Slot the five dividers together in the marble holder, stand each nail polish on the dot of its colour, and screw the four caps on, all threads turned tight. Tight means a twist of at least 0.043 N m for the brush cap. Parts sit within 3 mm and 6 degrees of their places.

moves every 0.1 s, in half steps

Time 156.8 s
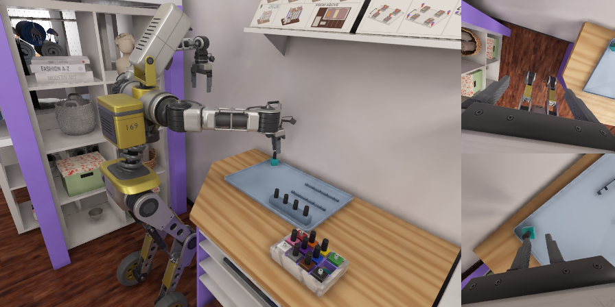C525 R562632546519598505528499404030e534570473 L466573593500600500569500428110e399531617

R501502539
R500500517
hold
hold
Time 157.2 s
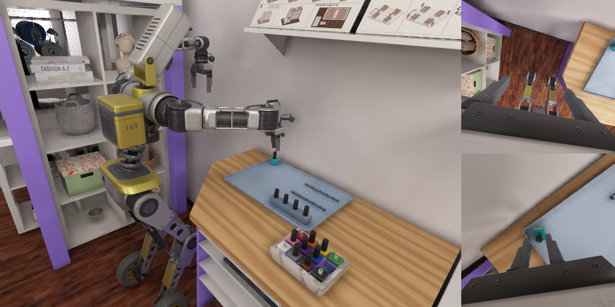C525 R562632551520598506531499405030e534570478 L466573593500600500569500428110e399531617

hold
R502510499501498502500
R503522498
R503532498
R502534499
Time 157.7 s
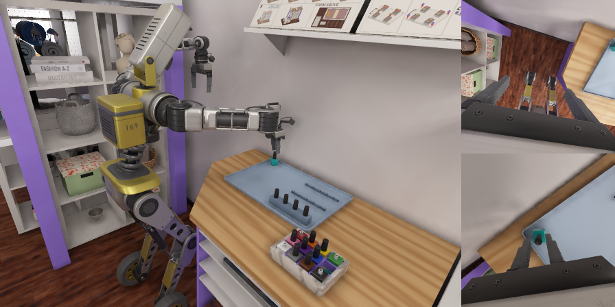C525 R563636551519598507532500405030e534572478 L466573593500600500569500428110e399531617

R498530501
R500522500
R500512500
hold
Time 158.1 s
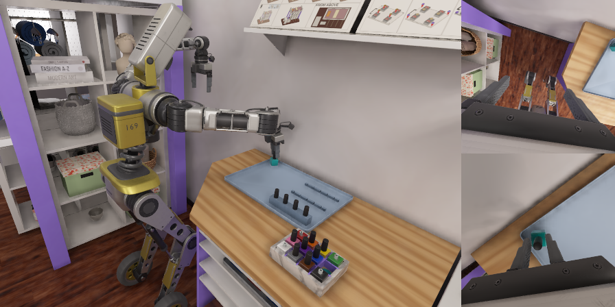C525 R563641551519598507532500405030e534574478 L466573593500600500569500428110e399531617

hold
R500500500500500500470
hold
hold
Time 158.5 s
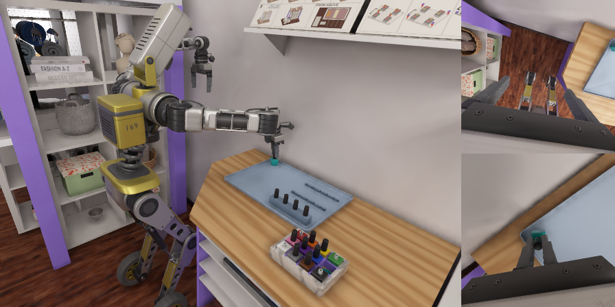C525 R563641551519598507532500405016e534574478 L466573593500600500569500428110e399531617

hold
R500498500
R500486500
R499470498
R499444496500502500500
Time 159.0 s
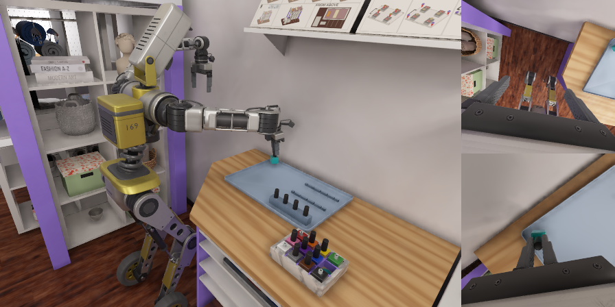C525 R562637550519598507532500405016e534573478 L466573593500600500569500428110e399531617

R502424486500504500500
R505414466500508500500
R505416444500510500500
R507428422500514500500e493470430
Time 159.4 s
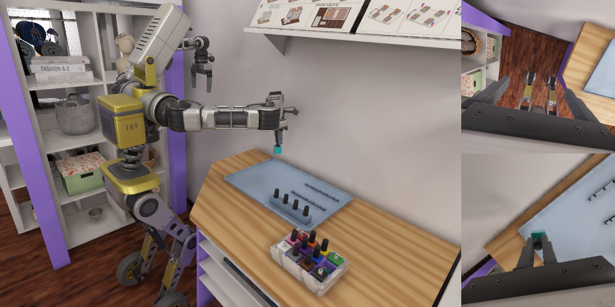C525 R563619542520598506526501403016e534566470 L466574593500600500569500428110e399531617

R508446407500514500500e489478421
R510468396498516501500
R511482390498516501500
R511492390500518500500
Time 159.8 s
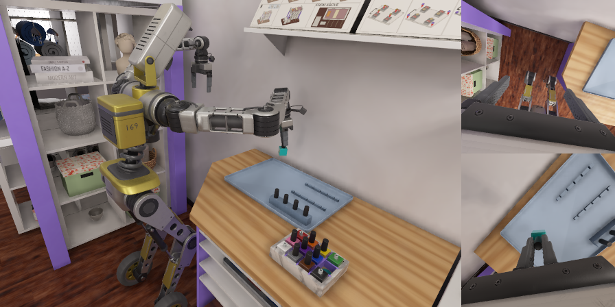C525 R565612519521598503514500401016e530564452 L466573593500600500569500428110e399531617

R511496390500518500500
R511500390498518501500
R511500390498520501500
R511500390500520500500
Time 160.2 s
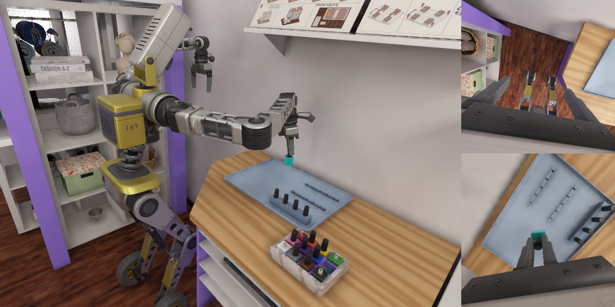C525 R567612495521598500500500400016e522568435 L466573593500600500569500428110e399531617

R509500388500520500500
R509500388500520500500
R509500388498520501500
R512498389497520500500
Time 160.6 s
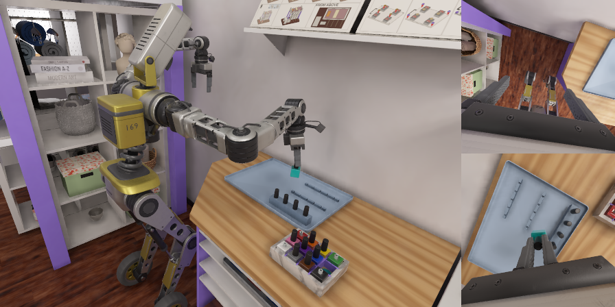C525 R568612471520598497485501401016e511572421 L466573593500600500569500428110e399531617

R512498389499520498500
R509500388500520500500e455520466
R509500388500520500500
R509500391500520500500
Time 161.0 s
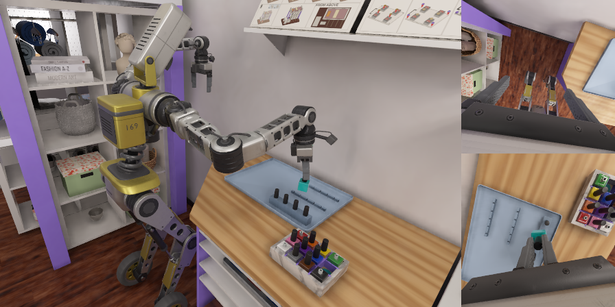C525 R570612447520598495471501404016e501575414 L466573593500600500569500428110e399531617

R511500390498520501500
R511500390498520501500
R511498390499518498500e479510488
R509498388499518498500e484512492
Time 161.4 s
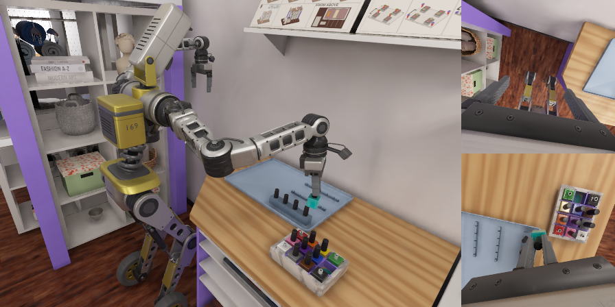C525 R572612423519598492457501410016e495577410 L466573593500600500569500428110e399531617

R509500388500518500500
R511500390500518500500
R509500391497518500500
R510508393497516500500
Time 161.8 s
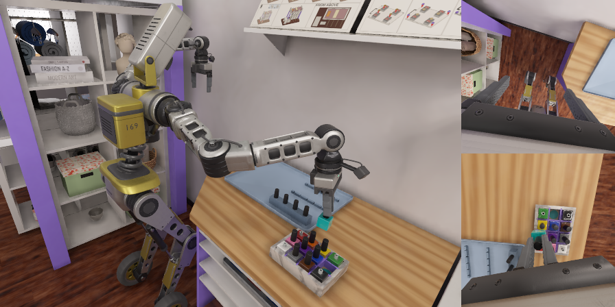C525 R573612399517598489446500416016e494577410 L466573593500600500569500428110e399531617

R512522399499514498500
R510550420499512498500e512506509
R507572445497510500500
R504570472499506498500
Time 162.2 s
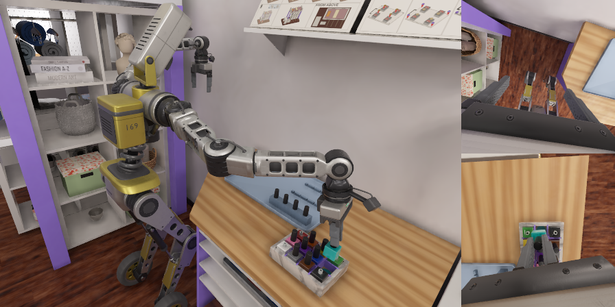C525 R575624384516598487439500421016e497577411 L466573593500600500569500428110e399531617

R503554490500504500500
R500528500
R501508502
hold
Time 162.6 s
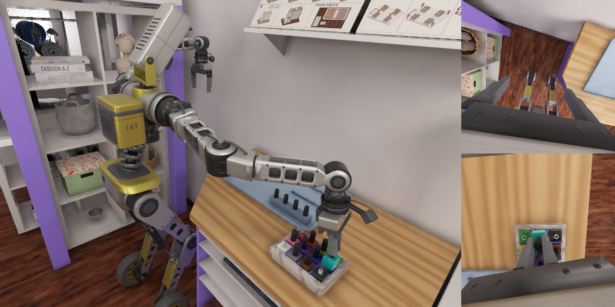C525 R575630383516598487438500422016e497577411 L466573593500600500569500428110e399531617

hold
R498508501
R497518502500502500500
R497528502
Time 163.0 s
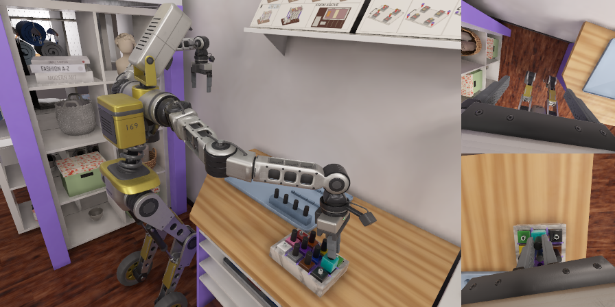C525 R574632383516598487437500422016e497578411 L466573593500600500569500428110e399531617

R498534501
R500530500
R500522500
R500512500
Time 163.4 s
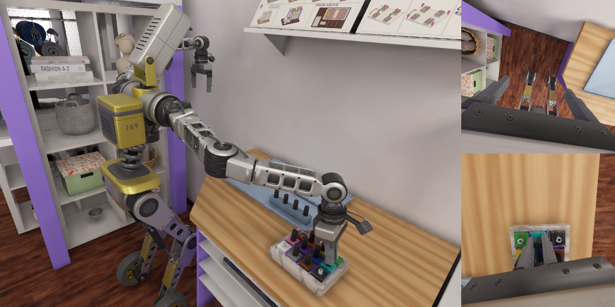C525 R574638384516598487437500422016e497578411 L466573593500600500569500428110e399531617

hold
hold
hold
R500498500500500500510
R500500500500500500508
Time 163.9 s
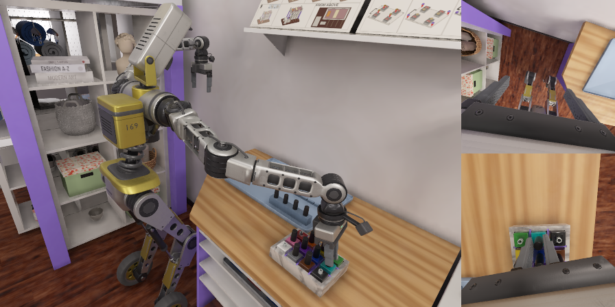C525 R574638384516598487437500422026e497579411 L466573593500600500569500428110e399531617

hold
hold
R500486500e497504500
R500460500e494502499
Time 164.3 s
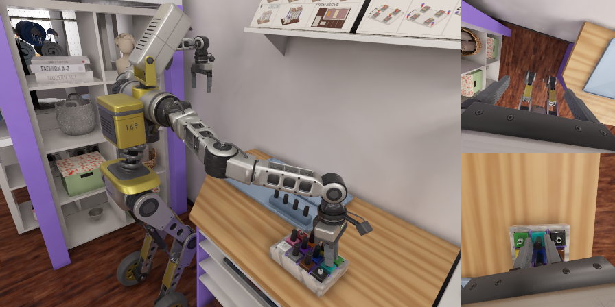C525 R574637384516598487437500422024e497579411 L466574593500600500569500428110e399531617

R497438502501500502500
R490428507504500505500
R479430515506500508536
R464434529510500513500
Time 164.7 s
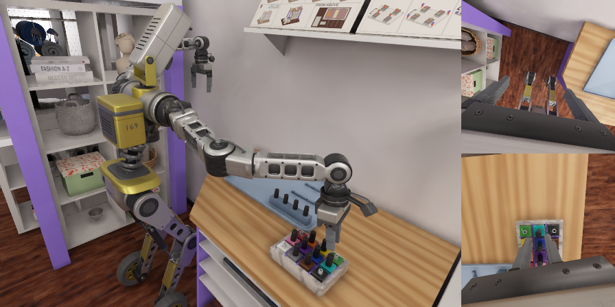C525 R572623385513599490437501422041e496577411 L466574593500600500569500428110e399531617

R452446536512502516500
R447460539512500516500
R452474536510500513500
R464482529507500510500
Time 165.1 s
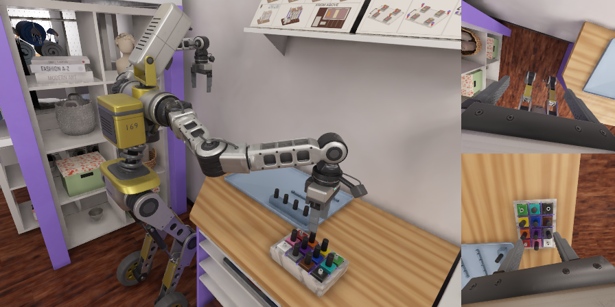C525 R562614393503600498437500422060e492576408 L466573593500600500569500428110e399531617

R479490518505500506500e490486493
R490496507e495490496
Re499494498
hold
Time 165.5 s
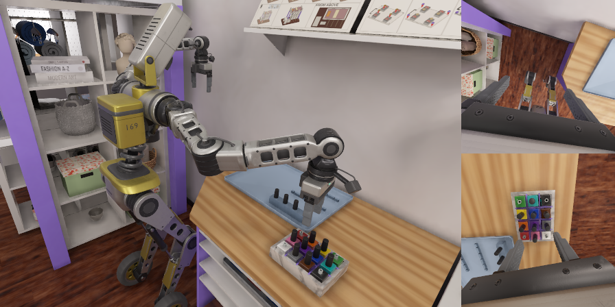C525 R559612396501600500437500422060e490574407 L466573593500600500569500428110e399531617

hold
hold
B499500502
B496500507
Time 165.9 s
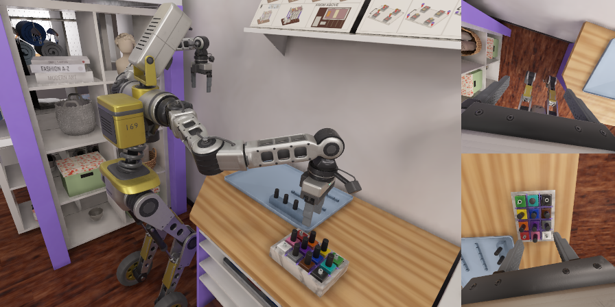C525 R560612396500600500437500422060e490574407 L465574593500600500569500428110e399531617

B491500515
B485500523
R500500500 B480499531
B475499539
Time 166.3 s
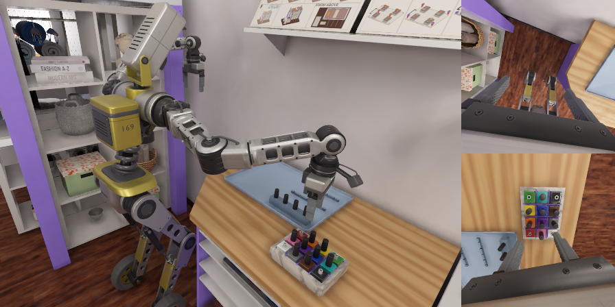C525 R563612403501600500443500418060e492574409 L454574592500600500575500433110e388531611

R501500502 B471499547
L497500500 B467499553
B463498559
R500500500 B460497564
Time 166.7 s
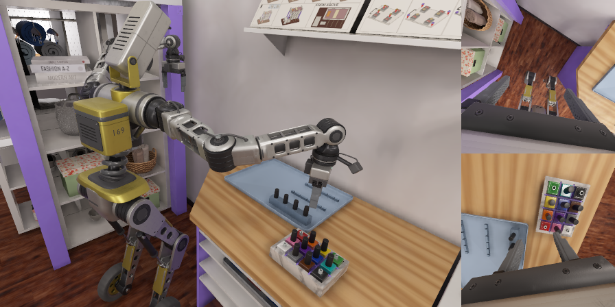C525 R568612418501600500458500409060e497574412 L429574586500600500585500447110e362531596

B457497569
L500500500 B454497574
B452497578
R500500500 B450496580
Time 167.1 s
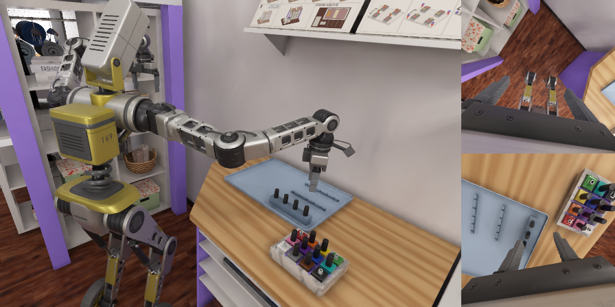C525 R571612440501600500479500402060e503574418 L398574573500600500594500467110e331531568

L500498500 B449496582
B448496583
R500500500 B448496584
B448496584
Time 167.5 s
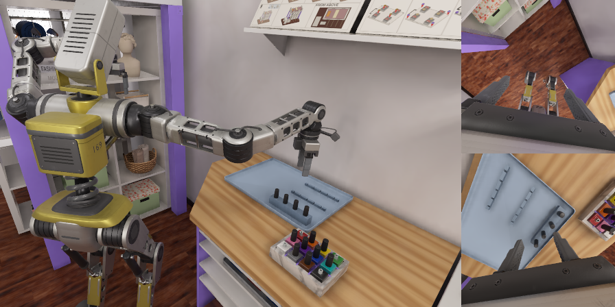C525 R569612465500600500504500400060e509574426 L368573550500600500600500491110e304531529

B449496583
B450496581
B451497578
B453497574
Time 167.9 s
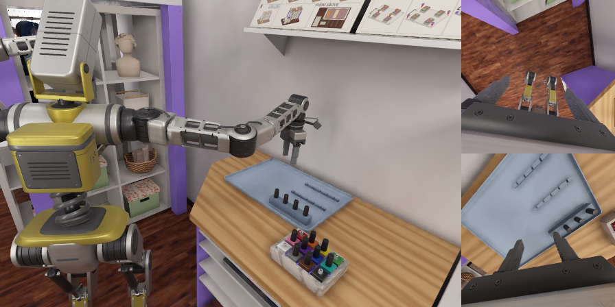C525 R561612487500600500528500404060e511574435 L345573522500600500599500515110e288531485

B456497570
B459497566
B463498560
R502500499 B467499554
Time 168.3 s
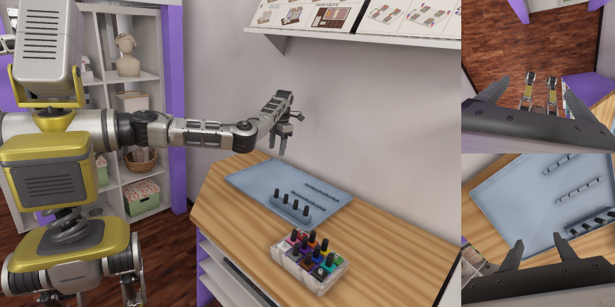C525 R551612502500600500545500411060e512574443 L333573496500600500594500534110e284531448

B471499548
L501502502 B475499541
B479499533
R500500500 B484500525
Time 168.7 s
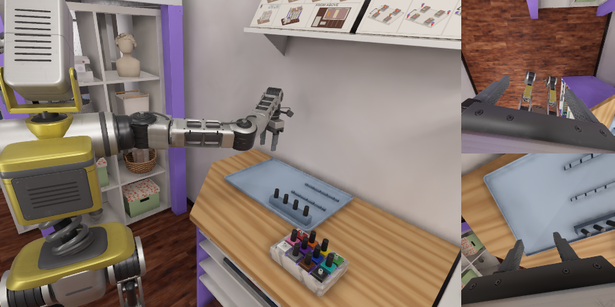C525 R544612511500600500555500417060e512574447 L328573479500600500590500544110e284531424

L501500502 B489500517
R502500499 B494500509
B498500500
B500500489
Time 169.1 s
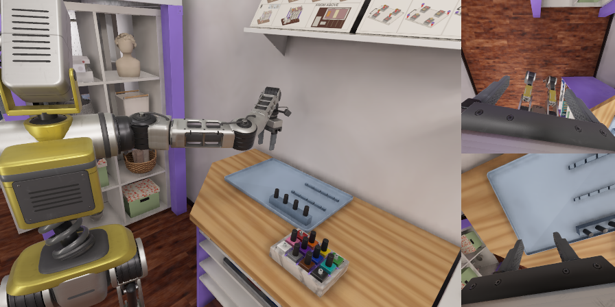C525 R543612511500600500557500418060e512574448 L327573476500600500589500546110e285531418

R500500500 B501500476
R500500497 L501500502 B500500463
R502500496 B500500452
L503500500 B500500442
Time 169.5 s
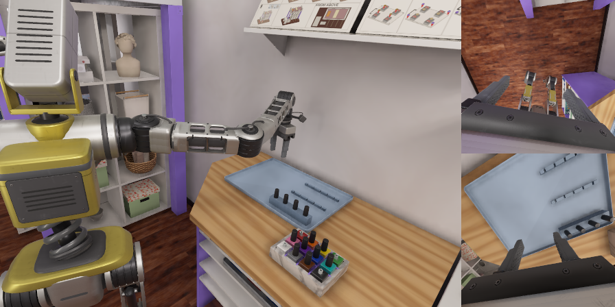C525 R555612492500600500547500412060e516574436 L337574484500600500594500535110e288531429

R502500499 B500500434
B500500428
R502500499 B500500425
B500500423
